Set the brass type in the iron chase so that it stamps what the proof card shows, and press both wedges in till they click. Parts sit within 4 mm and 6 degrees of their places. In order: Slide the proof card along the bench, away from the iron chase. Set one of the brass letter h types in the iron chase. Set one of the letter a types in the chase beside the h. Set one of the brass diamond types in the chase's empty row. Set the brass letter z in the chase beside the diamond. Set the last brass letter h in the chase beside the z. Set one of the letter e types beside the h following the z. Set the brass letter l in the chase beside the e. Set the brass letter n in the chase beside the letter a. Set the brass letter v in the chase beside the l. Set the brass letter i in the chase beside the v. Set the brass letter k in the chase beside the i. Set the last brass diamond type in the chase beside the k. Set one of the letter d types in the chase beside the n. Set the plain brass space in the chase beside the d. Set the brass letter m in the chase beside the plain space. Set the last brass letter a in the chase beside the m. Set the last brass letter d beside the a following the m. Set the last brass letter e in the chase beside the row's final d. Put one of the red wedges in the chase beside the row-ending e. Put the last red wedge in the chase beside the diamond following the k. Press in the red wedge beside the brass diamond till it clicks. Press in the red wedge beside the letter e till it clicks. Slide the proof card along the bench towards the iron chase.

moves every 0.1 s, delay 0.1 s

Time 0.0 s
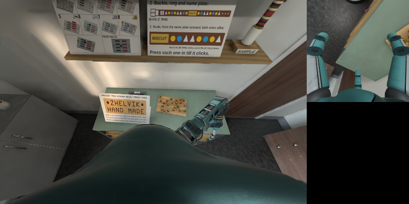C560 R596680305500600500490500599148t500416653i573542653m427542653e542620281

hold
R498500504500497500500
R494501510499492501500
R488502517498486501500
R484503523497482501500
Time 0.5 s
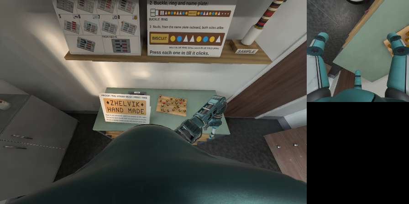C560 R594680307499600499482501598148t500416653i573542653m427542653e541620282

R479504529497476502500
R475504535496471502500
R471504540495466501500
R468503542494463501500
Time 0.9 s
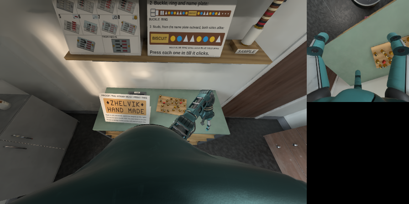C560 R585681320498600493447505585148t500416653i573542653m427542653e535620288

R467502543494462500500
R466502543494461499500
R466501543493461498500
R466501541493462497500
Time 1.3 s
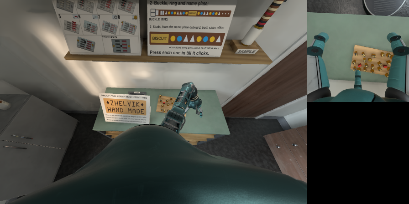C560 R572682338505599484410512542148t500416653i573542653m427542653e525620295

R466499541493463497500
R465499541492462496500
R465498541493462494500
R464498539493463493500
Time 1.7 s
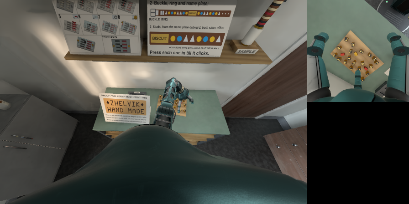C560 R558682356521595479403519487148t500416653i573542653m427542653e513619302

R465498537493465493500
R468497533494468493500
R473497528495473494500
R477498523496478494500
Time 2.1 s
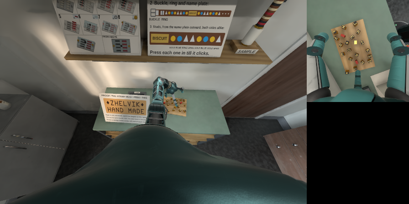C560 R544681371540590484424524440148t500416653i573542653m427542653e503618305

R483498518497484495500
R488499511498489497500
R492499507499493499500
hold
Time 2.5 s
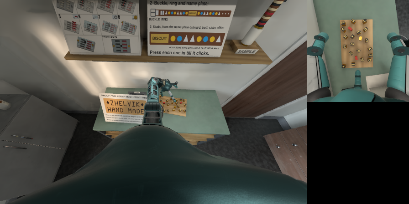C560 R538680378549587490440525424148t500416653i573542653m427542653e498616306

hold
hold
hold
R501498499502503503500t500503500i497498500m503498500
R501495497504507506500t500509500i492496500m508496500
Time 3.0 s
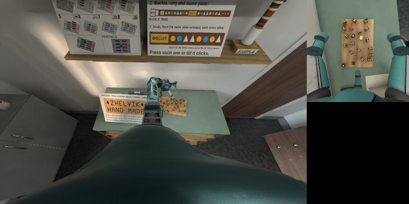C560 R537680378549587490441525423148t500416653i573542653m427542653e498617306

R500491496506510510500t500512500i490494500m510494500
R499488495508511514500t500510500i491495500m509495500
R497483493510513519500t500508500i491495500m509495500
R497479490512514524500t500505500i491495500m509495500
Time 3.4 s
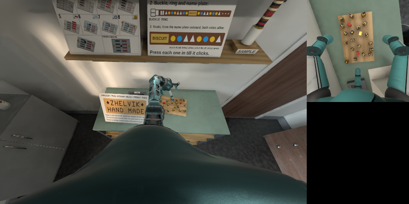C560 R537677377535593493429522433128t500427653i563536653m437536653e500619303

R495473488514513528500t500505500i491495500m509495500
R494468484515510531500t500506500i491495500m509495500
R492462481516505533500t500507500i491495500m509495500
R490457478517501533500t500508500i490494500m510494500
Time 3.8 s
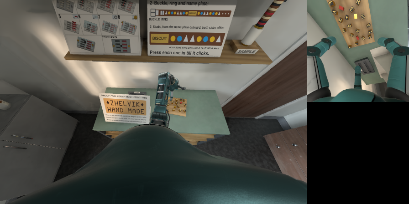C560 R533666372498600510413503450108t500434653i553530653m447530653e507626295

R489452474518497531500t500508500i490494500m510494500
R489449471519494529500t500508500i490494500m510494500
R489449470520492526500t500508500i490494500m510494500
R489450470519492523500t500508500i489494500m511494500
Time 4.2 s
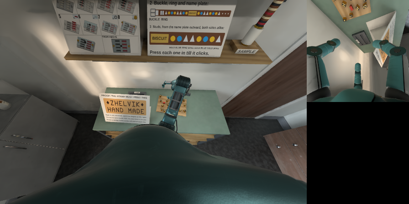C560 R528646362456583534419479445084t500444653i541524653m459524653e515631283

R490454472517492520500t500509500i495497500m506497500
R491460475515493518500t500512500i495497500m505497500
R493467480513495515500t500512500i497498500m503498500
R494474483510496513500t500501499i497498499m503498499
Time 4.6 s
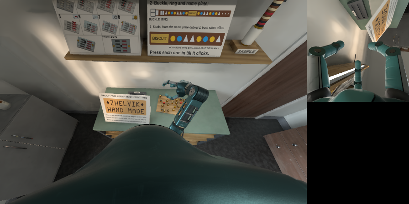C560 R522626351431556546433474431064t500455653i533519653m467519653e520634274

R496481488507497509500t500507498i488493496m512493496
R497487492505498506500t500503500i499499500m501500500
R499494496502498503500t500507499i494497498m506497498
Rt500513497i488493496m512493496
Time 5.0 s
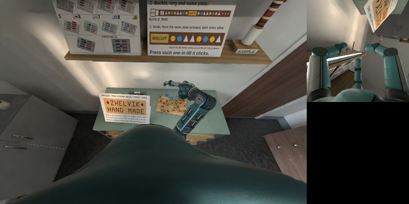C560 R520617345423541549439474425046t500463652i525514651m475514651e521635270

R500500500500500501500t500501500i504502501m496502501
hold
hold
hold
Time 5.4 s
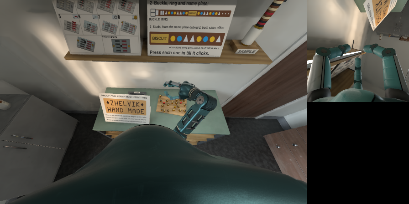C560 R520616345422539549440474425043t500468651i525514651m475514651e521635270

B500500504
B500500512
B500500522
B500500531
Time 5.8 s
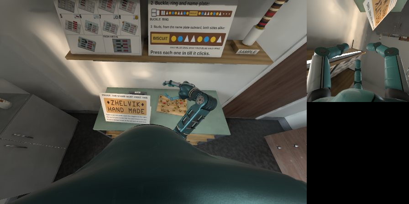C560 R520616345422539549440474425052t500466652i530517652m470517652e521635270

B500500539
R498500500 B500500546
B500500553
B500500560
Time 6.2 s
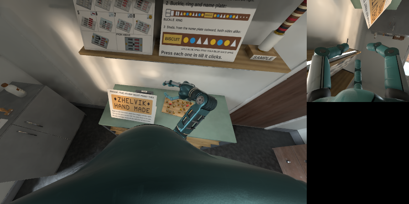C560 R520616345422539549440474425052t500466652i530517652m470517652e521635270

B500500566
R500500500500499500500 B500500572
B500500576
R499500500 B500500580
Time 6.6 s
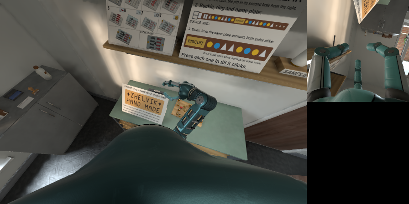C560 R520616345422539548440474424052t500466652i530517652m470517652e521635270

R499500500 B500500583
B500500585
B500500585
B500500585
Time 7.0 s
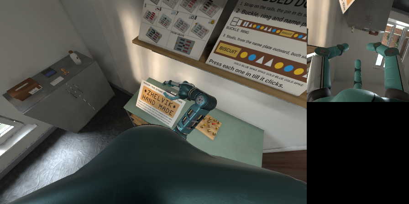C560 R520616345421539548441474424052t500466652i530517652m470517652e521635270

B500500584
B500500582
B500500580
B500500576
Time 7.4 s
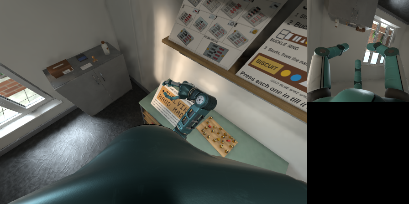C560 R520616345421539548441474424052t500466652i530517652m470517652e521635270

B500500572
B500500566
B500500559
R501500500 B500500552
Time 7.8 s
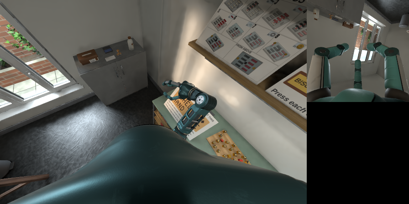C560 R520616345421539548441474424052t500466652i530517652m470517652e521635270

B500500545
B500500537
B500500529
B500500520
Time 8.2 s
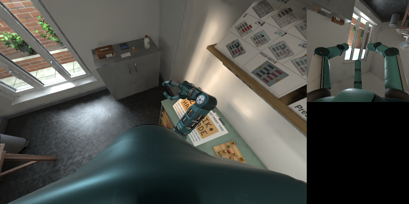C560 R520616345421539548441474424052t500466652i530517652m470517652e522635270

R501500500 B500500511
R502500499500501500500 B504500504
B515500500
R500500501 B531500499
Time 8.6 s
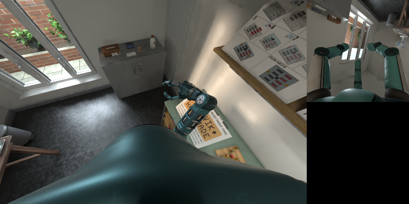C560 R520616345422539548440474424052t500466652i530517652m470517652e522635270

B541500499
B540500500
B528500500
B513500499
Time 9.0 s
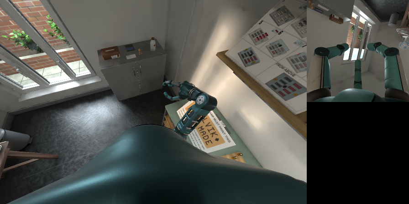C560 R520616345422539549440474425052t500466652i530517652m470517652e522635269

B502500494
B498500487
B498500479
B500500471
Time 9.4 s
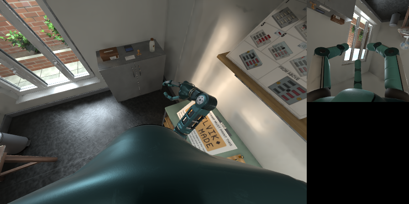C560 R520616345422539548440474424052t500466652i530517652m470517652e521635271

R500503508 B501500463
B501500455
B500500449
B499500443
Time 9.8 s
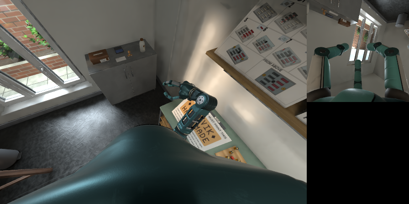C560 R520616344422540548440473425052t500466652i530517652m470517652e522635268

B499500437
R501500499 B500500431
B501500427
B500500423
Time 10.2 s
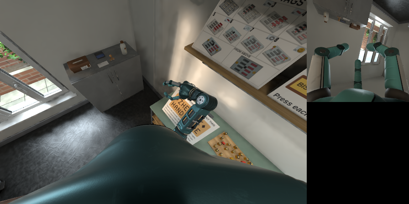C560 R520616345422539549440474424052t500466652i530517652m470517652e521635271

B500500420
B500500417
B500500415
B500500413
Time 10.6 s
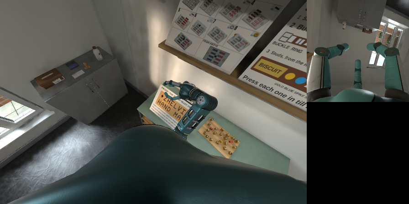C560 R521616345422539548440474425052t500466652i530517652m470517652e522635270

B500500413
B500500414
B500500415
B500500418
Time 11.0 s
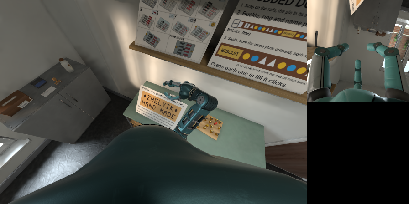C560 R521616345422539548440474425052t500466652i530517652m470517652e522635270

B500500421
B500500424
B500500428
B500500434
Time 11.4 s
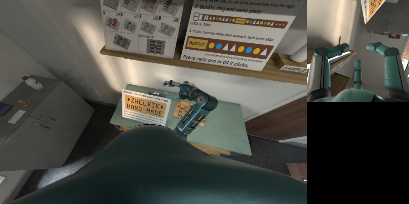C560 R521616345422539548440474425052t500466652i530517652m470517652e521635270

R499500500 B500500440
B500500446
B500500452
B500500459
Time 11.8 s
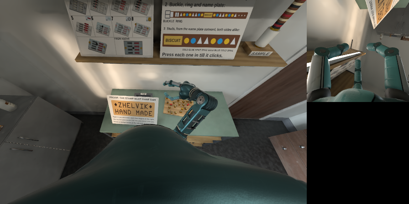C560 R521616345422539548440474425052t500466652i530517652m470517652e522635270

R499500500 B500500467
B500500475
B500500482
R498500500 B500500490
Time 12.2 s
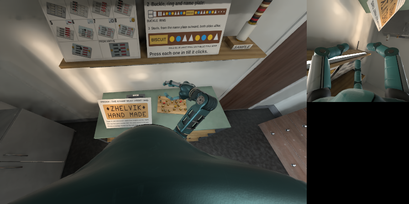C560 R520616345422539549440474425052t500466652i530517652m470517652e521635270

hold
hold
hold
R500501500 B500500500
R500503500e500503500
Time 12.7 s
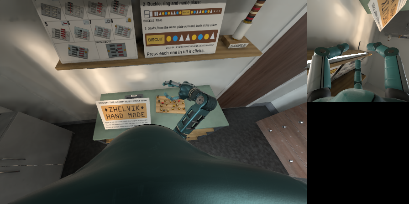C560 R520616345422539549440474425052t500466652i530517652m470517652e521635270

R500507500e500507500
R500511500e500512500
R500515500e500515500
R500518500e500518500
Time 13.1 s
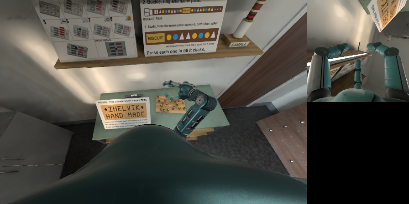C560 R520617345422539549440474425052t500466652i530517652m470517652e521635270

R500521500e500520500
R500524500e499522499
R500526500e498523498
R500524500e498522498
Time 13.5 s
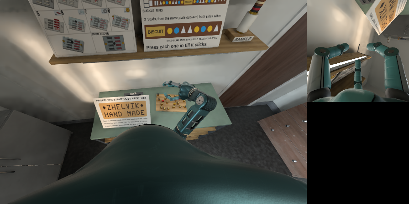C560 R520617345422539548440474425052t500466652i530517652m470517652e521635269

R500520500e500521500
R500520500e500521500
R500521500e500521500
R500521500e500521500
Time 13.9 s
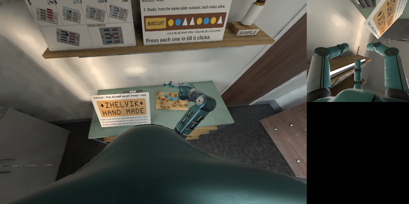C560 R520618345422539549440474425052t500466652i530517652m470517652e521635269

R500521500e500521500
R500520500e501521501
R500521500e500522501
R500522500e500522500
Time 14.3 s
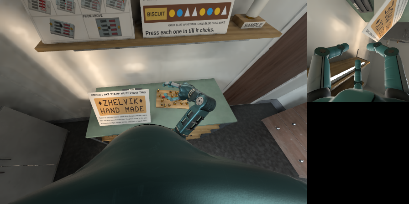C560 R520618345422539548440474425052t500466652i530517652m470517652e521636269

R500522500e500522500
R500522500e500522500
R500521500e500522500
R500521500e500521500
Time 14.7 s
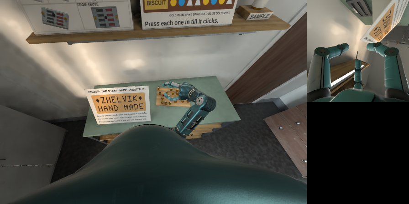C560 R520618345422539549440474425052t500466652i530517652m470517652e521636269

R500520500e500521501
R500521500e500521500
R500521500e500521500
R500521500e500521500
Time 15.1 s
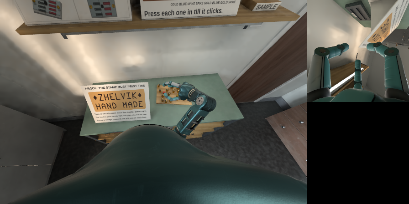C560 R520618345422539549440474425052t500466652i530517652m470517652e521635269

R499521500e500521500
R499520500e500521501
R500521500e500521500
R500521500e500521500
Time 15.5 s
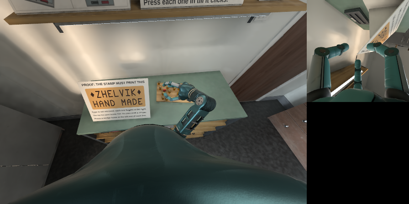C560 R520618345422539549440474425052t500466652i530517652m470517652e521636269

R500522500e500521500
R500521500e500521500
R500520500e501521501
R500521500e500522500
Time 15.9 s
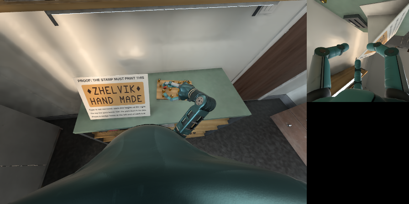C560 R520618345422539548440474425052t500466652i530517652m470517652e520636269

R500522500e500522500
R500522500e500522500
R500522500e500522500
R500522500e500522500
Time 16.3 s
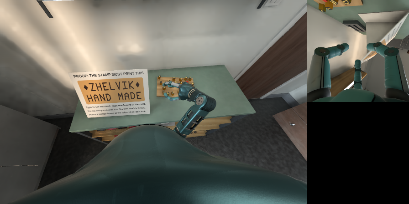C560 R520618345422539549440474425052t500466652i530517652m470517652e521635269

R500519500e501521501
R500516500e503520503
R500512500e503515503
R500508500e501510501
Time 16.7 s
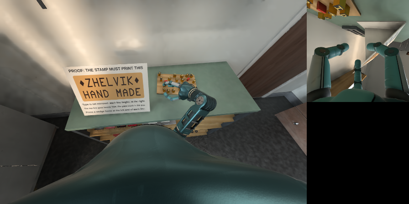C560 R520617345422539549440474425052t500466652i530517652m470517652e521635270

R500504500e500504500
hold
hold
hold
R499501500500498497500
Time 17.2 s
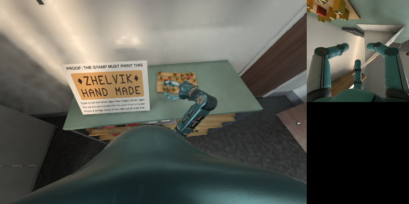C560 R520616345422539549440474425052t500466652i530517652m470517652e522635270

R497500499500495493500
R496499499500492489500
R495498499501490486500
R492497499501485483500
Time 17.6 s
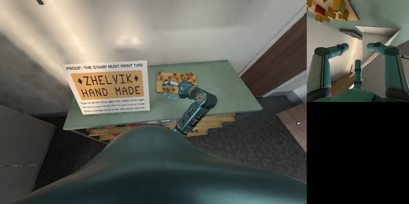C560 R519616344423546544443479421052t500466652i530517652m470517652e523634272

R488496499501481482500
R482493498500476486500
R477491498498473493500
R476489498495477507500
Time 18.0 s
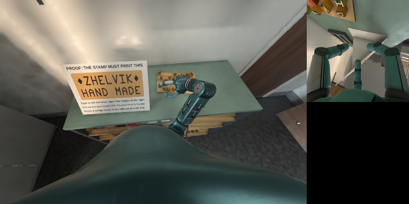C560 R514615343427563524462491408052t500466652i530517652m470517652e525629281

R478490498490485520500
R483492498487493527500
R487495498486498528500
R491497499486500526500
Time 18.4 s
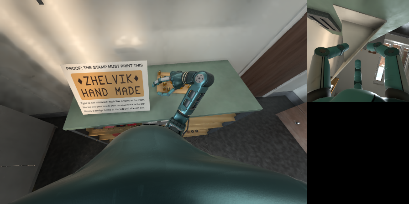C560 R504610342411546498490475404052t500466652i530517652m470517652e527625287

R494498499486501523500
R496498500489501519500
R497499500491501515500
R499499500493501511500
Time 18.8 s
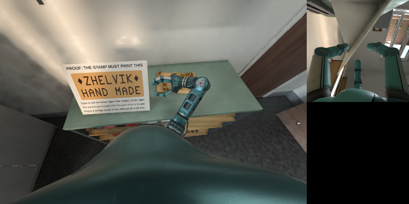C560 R501608341401513492501456410052t500466652i530517652m470517652e526627284

R500499500495501508500
hold
hold
R492500500
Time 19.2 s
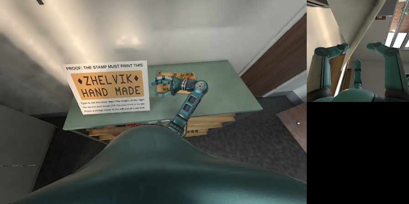C560 R501607341400500493506450414052t500466652i530517652m470517652e525628283

R484500500
R480500499
R480500499
R483500499
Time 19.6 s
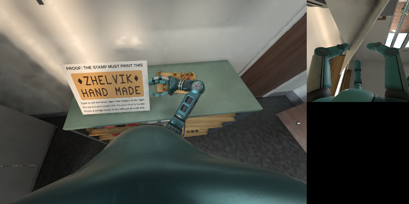C560 R496607341400500493506450414052t500466652i530517652m470517652e522630282

R488500499t500502500i498499500m502499500
R492500499t500504500i496498500m504498500
R495500499
R498500500t500504500i496498500m504498500
